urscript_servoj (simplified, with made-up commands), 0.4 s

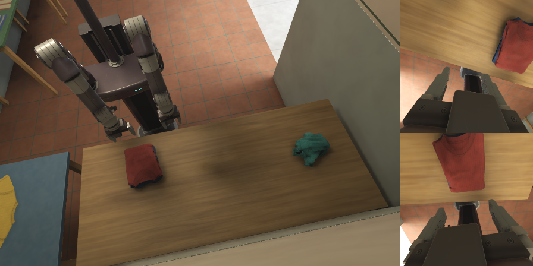R joints -21 27 5 119 0 29 21, 382 -64 1100, -1 0 -100, 1 -100 0, 94. L joints 1 9 34 102 0 34 -1, 405 194 1106, 1 0 -100, 1 -100 0, 70. Torso joints 862. Base. Camera 977 230 2073, -43 8 -90, 32 95 -7
right: servoj([-0.3732, 0.4695, 0.0823, 2.0840, 0.0059, 0.5126, 0.3629])
right: rq_move(1)
left: servoj([0.0183, 0.1609, 0.5986, 1.7785, -0.0004, 0.5965, -0.0104])
left: rq_move(64)
set_torso([0.862])
set_base([0.000, 0.000, 0.0000])

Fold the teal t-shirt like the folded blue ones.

right: servoj([-0.3753, 0.4700, 0.0819, 2.0830, 0.0035, 0.5138, 0.3670])
left: servoj([0.0212, 0.1614, 0.5987, 1.7783, 0.0022, 0.5964, -0.0152])
set_base([0.018, 0.078, -0.0146])
